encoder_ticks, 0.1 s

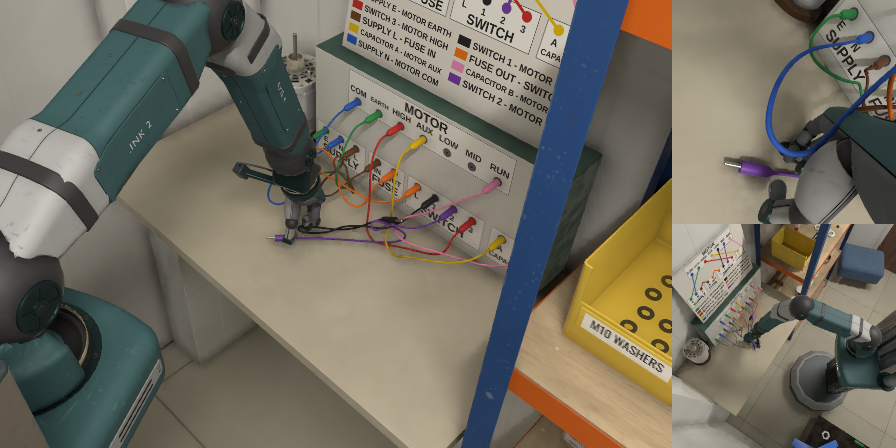R joints 11 66 91 5 0, 596 -89 806, -31 6 -95, 93 -18 -32, 14, tips 17 27 106, 17 68 108, 6 44 74. Torso joints 759. Base. Camera -256 -394 1717, 69 19 -70, 28 -96 1
2173,2794,3080,2106,2045,14,17,27,106,17,68,108,6,44,74,759,0,0,2048

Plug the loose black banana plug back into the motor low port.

2171,2795,3079,2109,2047,14,17,26,106,17,68,108,6,44,74,759,0,0,2048
